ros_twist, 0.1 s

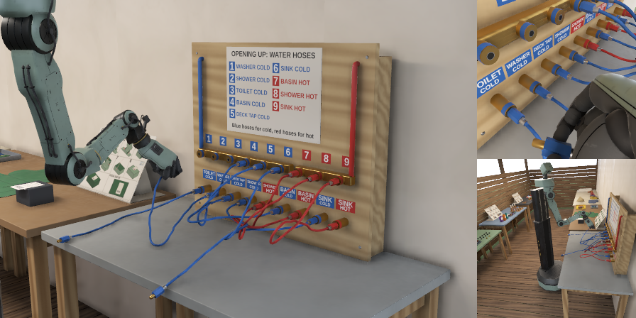R 501 396 185, 18 50 -85, 76 -62 -20, 5, tips 22 36 130, 25 67 130, 8 54 76, -13 51 67. Base. Camera 158 -1727 683, 27 94 -20, 96 -28 -1

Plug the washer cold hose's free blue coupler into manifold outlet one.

twist: {linear: {x: 0.183, y: 0.042, z: 0.130}, angular: {x: 0.10, y: 0.19, z: -0.99}}
gripper: {position: 0.000}
thumb: {thumb_x: 0.000, thumb_y: 0.000, thumb_z: 0.000}
index: {index_x: 0.000, index_y: 0.000, index_z: 0.000}
middle: {middle_x: 0.000, middle_y: 0.000, middle_z: 0.000}
ring: {ring_x: 0.000, ring_y: 0.000, ring_z: 0.000}
cmd_vel: {linear: {x: 0.000, y: 0.000}, angular: {z: 0.00}}
